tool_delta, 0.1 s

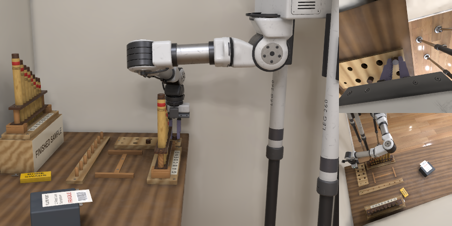R 16 528 1779, 0 100 0, 100 0 -6, 17. Base. Camera 1308, 0 24 97, 100 1 0

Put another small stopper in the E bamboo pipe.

R500500489500500500497
